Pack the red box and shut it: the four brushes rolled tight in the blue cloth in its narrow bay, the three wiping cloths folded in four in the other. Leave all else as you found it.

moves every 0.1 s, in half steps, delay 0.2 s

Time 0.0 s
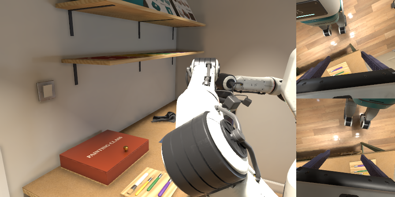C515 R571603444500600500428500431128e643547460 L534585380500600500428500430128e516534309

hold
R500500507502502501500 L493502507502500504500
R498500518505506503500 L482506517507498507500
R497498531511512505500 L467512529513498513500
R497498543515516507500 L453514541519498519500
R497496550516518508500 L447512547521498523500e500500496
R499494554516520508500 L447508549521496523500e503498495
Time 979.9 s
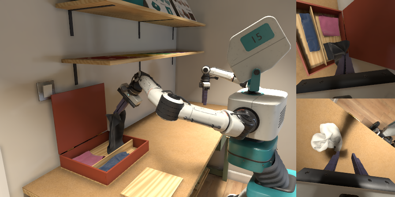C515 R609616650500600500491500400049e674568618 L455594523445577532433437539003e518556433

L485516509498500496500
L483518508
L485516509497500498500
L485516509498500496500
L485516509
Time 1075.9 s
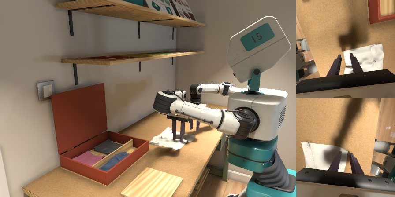C515 R574637571501600501581500441034e635578613 L542637531500600500415500553035e516560461

R500500500 L500500500
hold
R500502500 L500502500
R498506499500502500500 L500508500
R499514497500504500500 L497514501
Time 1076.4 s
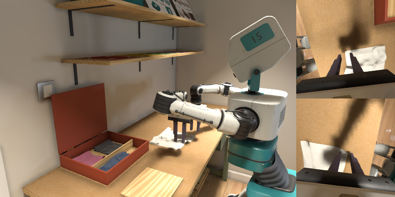C515 R575638572501600501583500444034e636579613 L544638530501600499413501550035e516560462

R498524496499506502500e500506500 L497522501
R498530496499506502500e501506503 L496530502502500501500
R498532496499508502500 L496532502
R498532496499508502500 L497532501
R499526497498506499500 L497526501
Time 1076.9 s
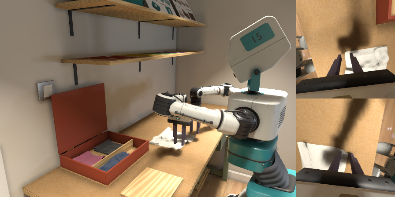C515 R574643571500600500581500441034e636580613 L543643531500600500413500550035e516563462

R499518497498504499500 L497518501
R498508499 L497508501
R500502500 L500502500
hold
hold
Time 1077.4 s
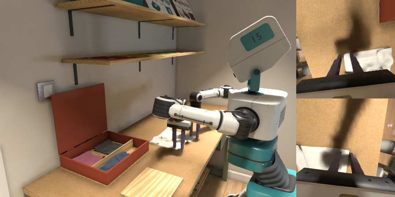C515 R574649571500600499578499437034e636584613 L543649531500600500413500550035e515566463

hold
R500500500 L500502500
R500502500 L500504500
L500506500
L500506500
hold
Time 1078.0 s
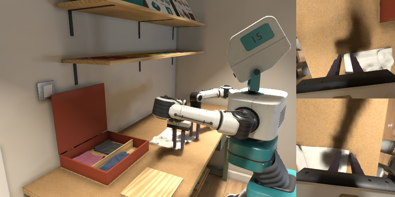C515 R574649571500600499578499437034e636584613 L543649531500600500413500550035e515566463

R500502500
L500502500
hold
L500502500
hold
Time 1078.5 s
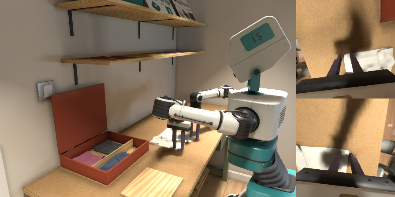C515 R574649571500600499578499437034e636584613 L543650531500600500413500550035e515567463

hold
R500500500500500500496 L500504500500500500496
R497502501 L497504501
R495502504500500500496 L496504502500500500496
L493504503
R496500502 L496504502500500500496
R495500504500500500496 L496504502
R495500504 L496504502498500499496
R495500504500500500496 L493504503
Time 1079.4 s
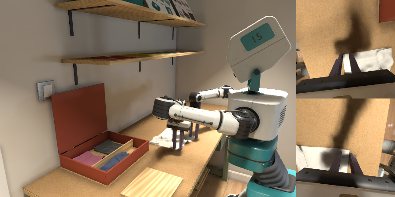C515 R573650571500600499578499437030e636584613 L542650531500600500413499550026e515567463

R495500504 L493504503500502500496
R496500502502500501496 L493504503
R496500502 L494504501500500500496
R495502504500500500496 L494504501
R495504504 L493506503500500500496
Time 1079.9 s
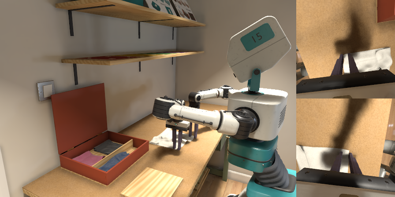C515 R572650572500600500578500437026e635584613 L540650532500600500414500551015e515567463

R495506504500500500496 L493504503
L494504501500500500497
R498504503500500500496 L496506502
R498506503 L496506502500498500497
R499506502500500500496
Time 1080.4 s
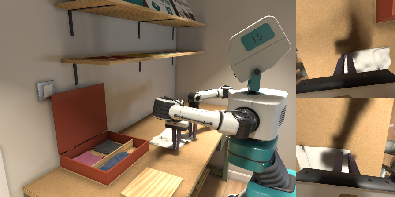C515 R571650573500600500578500437015e635584613 L540650533500600500414500551010e515567463

L500506500498500499497
R502508501500500500497
hold
R502508501500500500497
hold
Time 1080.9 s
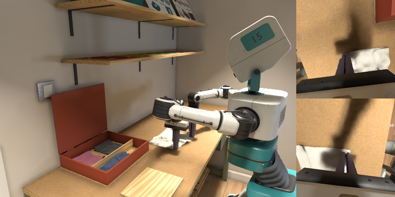C515 R571650573499600500578500437007e635584613 L539650533500600500414500550001e515567463

L501506498500500500505
hold
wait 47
R500500500
R502498501501502498507
R501492503501504498500
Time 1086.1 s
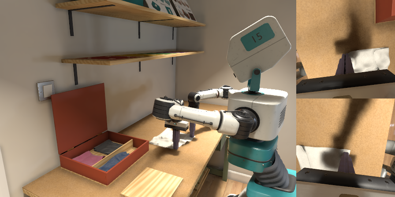C515 R571650573499600500578501437000e635584613 L539650533500600501414499550002e515567463

R503486502501504498524
R507484504
R513486506500500500510
R513490506
R508494505
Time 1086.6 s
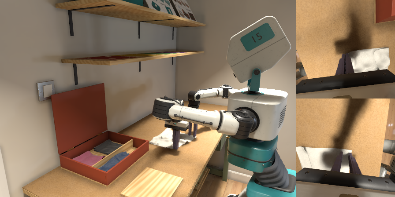C515 R572647574500600501576500435024e635583613 L539650533500600501414499550001e515567463

R503498502
hold
hold
hold
R504506498
R506512494501500503500
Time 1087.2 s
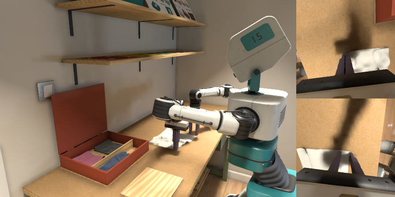C515 R574646575500600501576500435034e637582614 L539650533500600501414499550001e515567463

R508516495
R508514495
R505508496
R501504498
hold
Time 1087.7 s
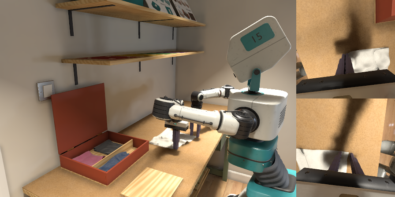C515 R576649573499600501576501435034e639584614 L539650533500600501414499550001e515567463

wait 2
R500502500
R500504500
hold
R500504500
hold
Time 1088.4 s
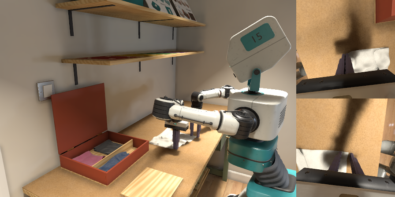C515 R576649573499600501576501435034e639584614 L539650533500600501414499550001e515567463

hold
R498502499
hold
R500502500
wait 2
R499502502500500500496
R498504503
R495504504500500500496
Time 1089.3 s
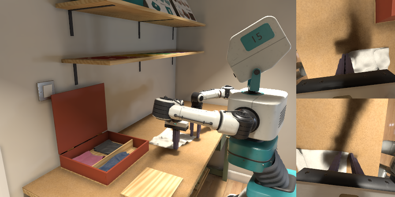C515 R576650573499600501576501435034e639585614 L539650533500600501414499550001e515567463

R495504504
R495504504500500500496
R495504504
R495506504502500501496
R495506504
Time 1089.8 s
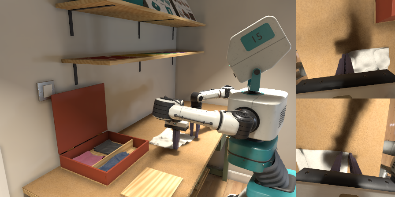C515 R574650574498600501576502435026e639585614 L539650533500600501414499550001e515567463

R495504504500500500496
R494504506
R494504506500500500496
R495504504
R495506504500500500496
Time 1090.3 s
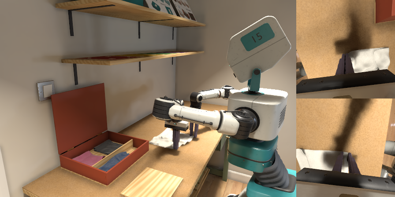C515 R573650575498600502576503435017e638585614 L539650533500600501414499550001e515567463

hold
R498506503500500500496
hold
R499504502500500500496
hold
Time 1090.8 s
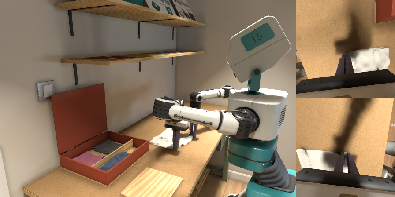C515 R573650575498600502576503436014e638585614 L539650533500600501414499550001e515567463

R499506502500500500505
hold
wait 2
R499500502
hold
R499502502500502500505
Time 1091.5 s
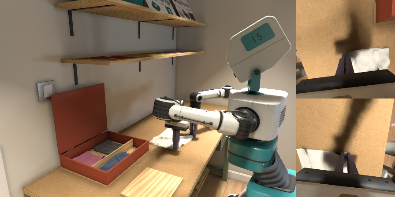C515 R573650575497600502577503436012e638585614 L539650533500600501414499550001e515567463

hold
hold
hold
R500504500501500498505
hold
hold
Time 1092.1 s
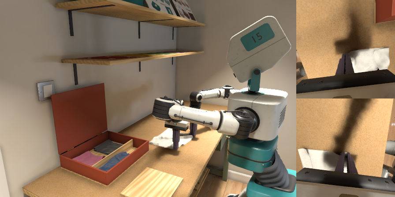C515 R573649576497600501576503435010e638584614 L539650533500600501414499550001e515567463

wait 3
R500504500
R500502500
R500500500
R499502502500500500505
hold
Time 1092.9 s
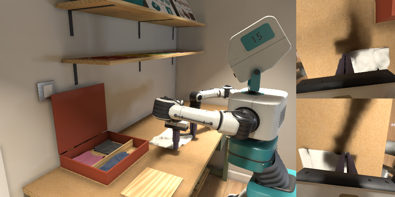C515 R573649576498600502576503435008e638584614 L539650533500600501414499550001e515567463

hold
hold
R502504501
R502504501500500500505
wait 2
R500506500499500497505
hold
